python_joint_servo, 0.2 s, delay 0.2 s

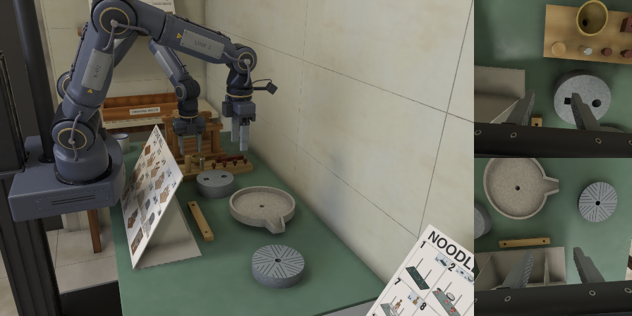R joints 12 21 5 90 -23 68 1, 472 -331 322, 0 0 -100, 0 -100 0, 59. L joints -6 49 19 106 -49 46 151, 423 51 153, 0 -1 -100, 100 0 0, 53. Torso joints 585. Base. Camera 114 -1280 726, 32 86 -41, 94 -34 1
right.servo_j([0.213, 0.370, 0.082, 1.563, -0.407, 1.188, 0.012])
right.gripper.move(0.059)
left.servo_j([-0.112, 0.856, 0.334, 1.856, -0.858, 0.795, 2.635])
left.gripper.move(0.053)
torso.move(0.585)
base.move(0.000, 0.000, 0.000)

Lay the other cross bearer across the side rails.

right.servo_j([0.213, 0.369, 0.083, 1.562, -0.405, 1.191, 0.011])
left.servo_j([-0.267, 1.018, 0.344, 1.768, -0.869, 0.704, 2.798])
left.gripper.move(0.054)
torso.move(0.584)
